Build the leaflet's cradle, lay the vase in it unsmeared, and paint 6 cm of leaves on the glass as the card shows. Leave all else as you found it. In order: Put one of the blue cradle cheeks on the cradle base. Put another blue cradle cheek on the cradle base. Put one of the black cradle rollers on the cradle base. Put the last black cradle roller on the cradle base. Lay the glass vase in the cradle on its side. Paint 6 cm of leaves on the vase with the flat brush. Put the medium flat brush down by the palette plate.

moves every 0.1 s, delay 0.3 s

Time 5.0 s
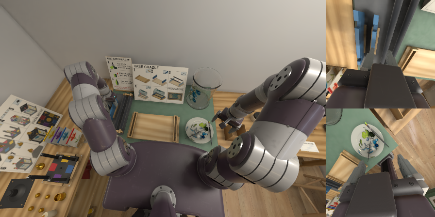C560 R586663314500600501575501433094e569545285 L406698369501600500599499489036e425585332 E506560

hold
R501499499
hold
hold
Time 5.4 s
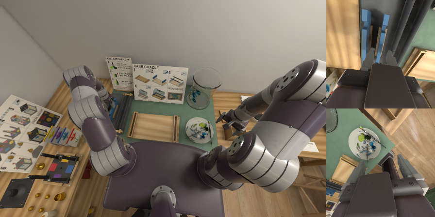C560 R590663312500600501570500429094e570545284 L401701369500600500599500489036e422588332 E506560

R501499498
L501498499
hold
hold
hold
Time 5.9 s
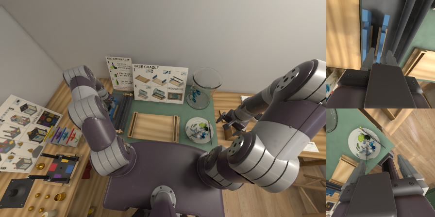C560 R590663312501600501570500429094e570544284 L401701369500600500599500489036e422588332 E506560

L499506498
L499513498
L499519498
L499522498
L500523498
